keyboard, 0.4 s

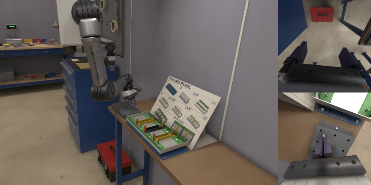R -21 557 1251, 33 92 -21, -53 0 -85, 3. L -222 415 1670, 0 100 0, 31 0 -95, 94. Base. Camera 625, 1 35 94, 100 -3 0

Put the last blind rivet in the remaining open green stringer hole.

R> a2 r2 w2 i9 e2 j14 x3
